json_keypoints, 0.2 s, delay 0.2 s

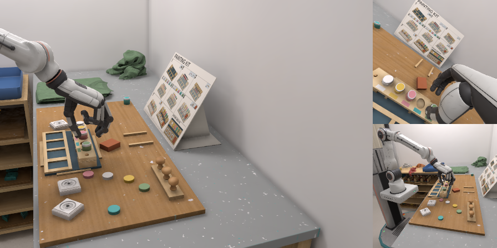R 585 82 910, 0 1 -100, 97 23 0, 44, tips 21 34 177, 34 99 178, 9 98 178, -14 58 92, -30 54 82. Base. Camera 733 -1030 1416, 14 91 -40, 99 -14 4
{"arm": {"points": [584.6, 81.1, 1029.9, 553.6, 74.5, 909.9, 615.6, 88.9, 910.0], "thumb": [20.8, 33.7, 176.5], "index": [33.7, 98.9, 177.9], "middle": [8.6, 98.4, 177.8], "ring": [-14.0, 57.8, 92.4], "little": [-30.3, 54.4, 82.4]}, "base": [0.0, 0.0, 0.000]}

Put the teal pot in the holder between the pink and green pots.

{"arm": {"points": [608.9, 184.7, 1033.8, 577.9, 176.0, 913.9, 639.4, 193.5, 913.8], "thumb": [21.0, 33.3, 176.5], "index": [33.7, 99.4, 177.9], "middle": [8.6, 98.9, 177.8], "ring": [-14.1, 57.3, 93.5], "little": [-30.1, 55.1, 83.9]}, "base": [-0.1, -0.1, 0.000]}
